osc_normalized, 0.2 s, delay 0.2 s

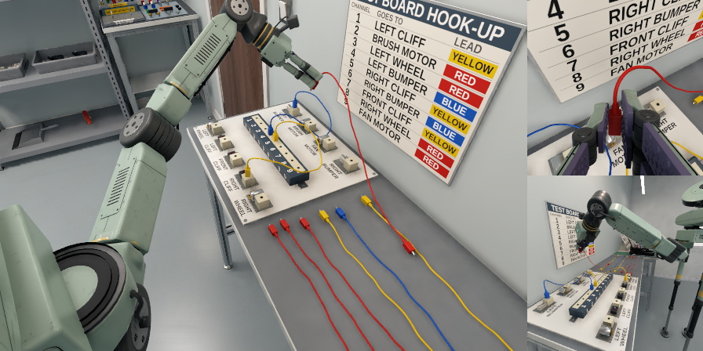R 889 234 234, 53 -57 -63, -73 -68 0, 12. Base. Camera 292 -301 593, 46 59 -66, 77 -64 -4

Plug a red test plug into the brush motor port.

[0.047, 0.190, -0.210, -0.159, -0.172, 0.043, 1.00, 0.000, 0.000, 0.000]
